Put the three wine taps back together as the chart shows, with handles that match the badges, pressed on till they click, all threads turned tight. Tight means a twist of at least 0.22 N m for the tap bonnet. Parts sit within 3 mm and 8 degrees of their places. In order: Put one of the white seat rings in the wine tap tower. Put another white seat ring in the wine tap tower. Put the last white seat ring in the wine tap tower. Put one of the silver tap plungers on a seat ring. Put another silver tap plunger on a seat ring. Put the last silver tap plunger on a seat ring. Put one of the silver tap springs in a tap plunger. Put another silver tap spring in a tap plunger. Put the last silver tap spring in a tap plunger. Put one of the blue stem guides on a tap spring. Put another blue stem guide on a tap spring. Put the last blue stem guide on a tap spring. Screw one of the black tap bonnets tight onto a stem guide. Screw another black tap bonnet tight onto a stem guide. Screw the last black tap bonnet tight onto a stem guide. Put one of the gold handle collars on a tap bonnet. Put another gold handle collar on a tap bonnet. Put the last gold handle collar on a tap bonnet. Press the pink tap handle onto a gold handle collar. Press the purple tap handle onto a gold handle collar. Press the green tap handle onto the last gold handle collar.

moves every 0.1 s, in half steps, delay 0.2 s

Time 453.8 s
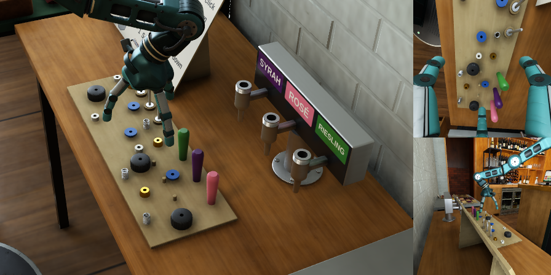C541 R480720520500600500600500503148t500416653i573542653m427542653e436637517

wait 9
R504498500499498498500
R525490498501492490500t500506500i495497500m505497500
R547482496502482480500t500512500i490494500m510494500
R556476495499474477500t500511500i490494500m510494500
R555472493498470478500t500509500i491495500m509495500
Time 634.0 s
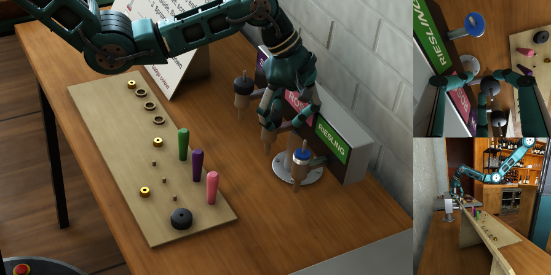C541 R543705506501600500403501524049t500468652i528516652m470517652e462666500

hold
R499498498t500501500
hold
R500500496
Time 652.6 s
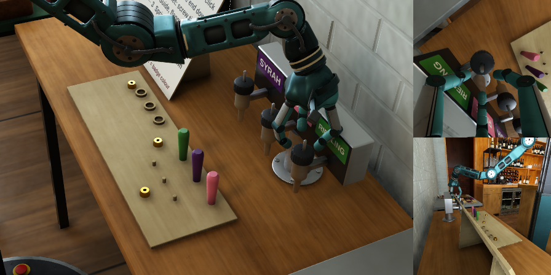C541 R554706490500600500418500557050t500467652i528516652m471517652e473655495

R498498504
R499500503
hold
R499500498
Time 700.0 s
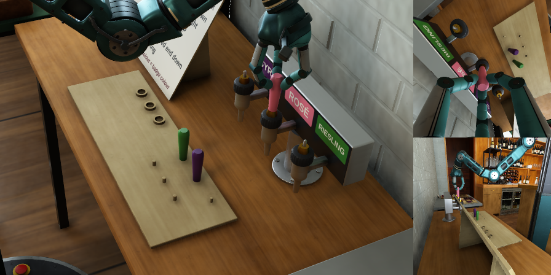C541 R541685507500600500418500557017t500484650i515509651m486508651e469658504

Rt500499500i499500500m501500500
Ri501500500m499500500
Rt500499500
Rt500499499i501500499m499500499
Rt500498499i501501499m499501499
Rt500492500i506503500m493504500
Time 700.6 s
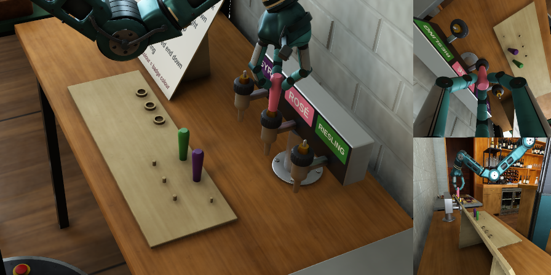C541 R541685507500600500418500557023t500480651i518510652m483510652e469658504

Rt500493502i507504501m492504501
Ri505503501
Rt500498501
hold
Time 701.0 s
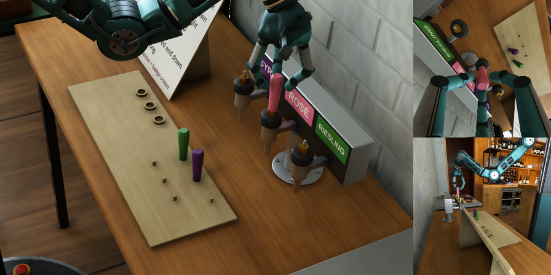C541 R541684507500600500418500557038t500473652i524514652m477514652e469658504

Rt500499500
hold
R500500500
hold
R500486500
R497462499
R476454496
R441470493
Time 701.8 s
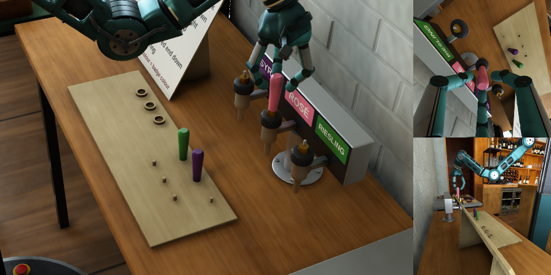C541 R541682507500600500418500557040t500472652i524514652m476514652e471657505

R416504492
R411536490
R415560490
R423574490
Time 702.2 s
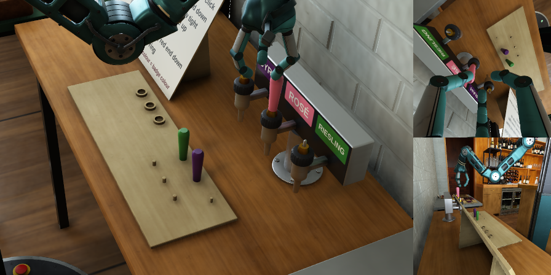C541 R528679506501600500418500557040t500472652i524514652m476514652e462665503

R432584491
R441590493
R452594495
R465596497500502500500
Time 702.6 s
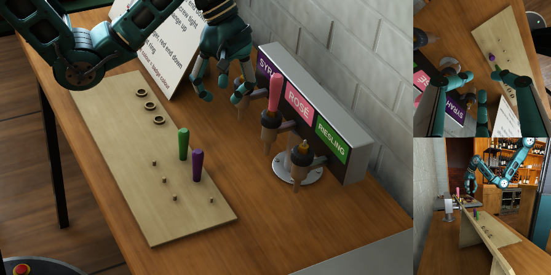C541 R512695504500600500418500557040t500472652i524514652m476514652e443676500

R478588500
R490568499
R499542498
R502522499
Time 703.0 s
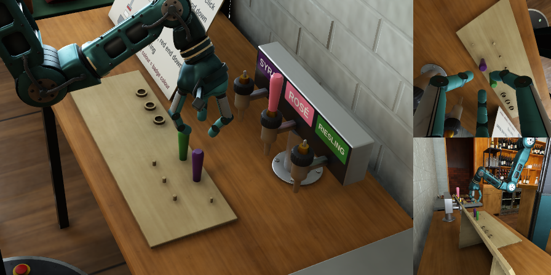C541 R505714504500600500418500558040t500472652i524514652m476514652e431680497

hold
hold
hold
R500500500
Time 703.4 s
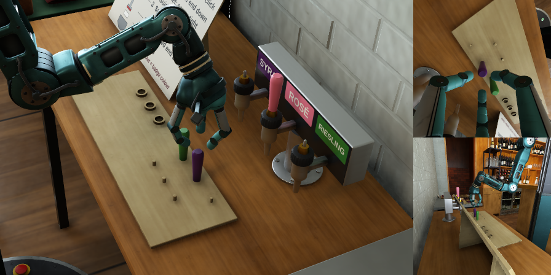C541 R506718504500600500418500558040t500472652i524514652m476514652e431681496

R500504500
R500524500
R498542501
R498548501
R500544500
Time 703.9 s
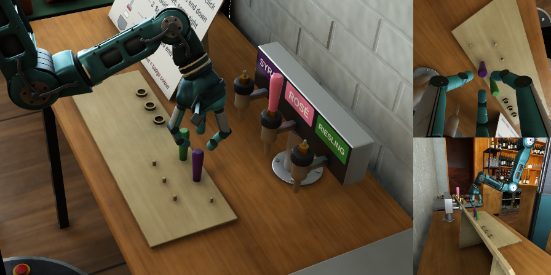C541 R505722504500600500418500558040t500472652i524514652m476514652e429681496

R500532500
R500520500
R500508500
hold
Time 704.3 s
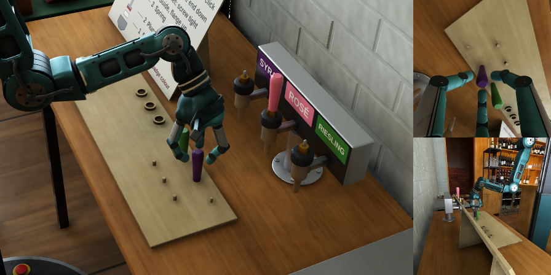C541 R505730504500600500418500558040t500472652i524514652m476514652e428681496

hold
Rt500505500i496498500m504497500
Rt500511500i491495500m509495500
Rt500509500i493496500m508496500
Rt500506497i491495496m509495496
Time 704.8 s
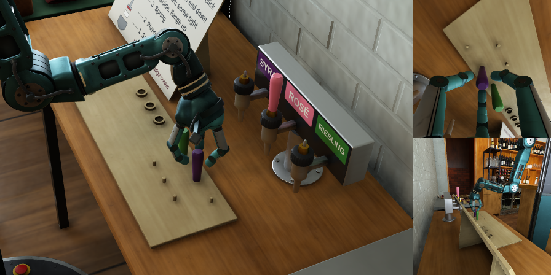C541 R505730504500600500418500558035t500475652i522513652m477513652e428681496

Rt500501500i499499500m501499500
Rt500506498i493496497m507496497
Rt500516493i482489490m518489490
Rt500524487i471483480m529483480
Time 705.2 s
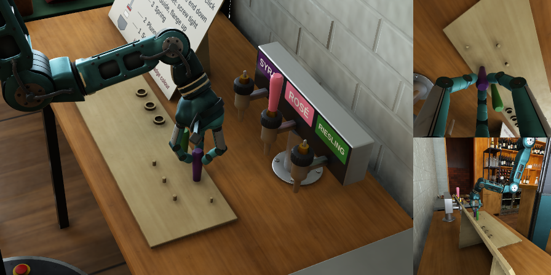C541 R505730504500600500418500558022t500482652i517510652m483510652e428681496

Rt500524486i470483478m530482478
hold
hold
R500470500
R501438502
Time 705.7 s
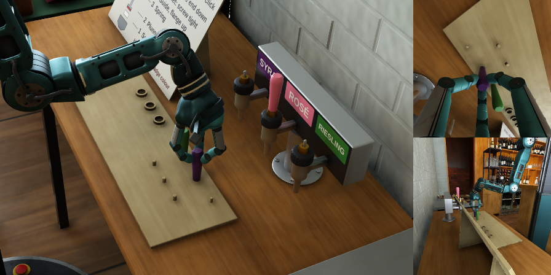C541 R505730504500600500418500558018t500484651i515509651m485509651e428681496

R507412507
R512398516
R522392527
R529396538
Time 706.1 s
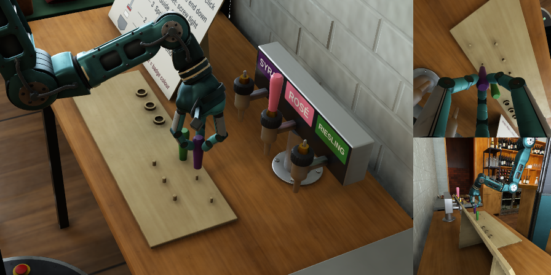C541 R506716505501600500418500558018t500484651i515509651m485509651e433680498

R537404550
R542408554
R545414559501498502500
R548418564
